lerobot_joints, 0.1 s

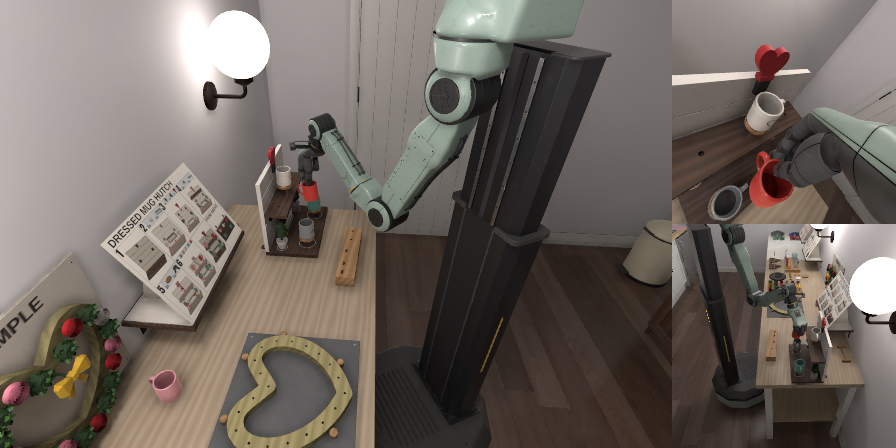R joints 71 18 108 -8 -97 18, 261 -533 251, 5 11 -99, -2 -99 -11, 0, tips 20 49 149, 31 65 150, 9 65 150, -13 52 68. Torso joints 758. Base. Camera 586 603 896, -29 -76 -58, -93 36 -1
{"j1.pos": 70.7, "j2.pos": 18.3, "j3.pos": 108.5, "j4.pos": -8.2, "j5.pos": -96.7, "j6.pos": 18.4, "grip.pos": 0, "thumb_x.pos": 19.9, "thumb_y.pos": 49.3, "thumb_z.pos": 148.6, "index_x.pos": 31.0, "index_y.pos": 65.2, "index_z.pos": 149.6, "middle_x.pos": 9.4, "middle_y.pos": 65.2, "middle_z.pos": 150.1, "ring_x.pos": -13.3, "ring_y.pos": 52.0, "ring_z.pos": 67.7, "t1.pos": 757.8, "forward.pos": 0.0, "left.pos": 0.0, "turn_left.pos": 0.0}

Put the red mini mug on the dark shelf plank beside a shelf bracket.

{"j1.pos": 70.7, "j2.pos": 21.1, "j3.pos": 104.9, "j4.pos": -13.0, "j5.pos": -97.0, "j6.pos": 25.0, "grip.pos": 0, "thumb_x.pos": 22.3, "thumb_y.pos": 70.1, "thumb_z.pos": 140.1, "index_x.pos": 28.9, "index_y.pos": 56.4, "index_z.pos": 146.0, "middle_x.pos": 7.6, "middle_y.pos": 53.2, "middle_z.pos": 144.2, "ring_x.pos": -13.3, "ring_y.pos": 52.1, "ring_z.pos": 67.7, "t1.pos": 757.8, "forward.pos": 0.0, "left.pos": 0.0, "turn_left.pos": 0.0}
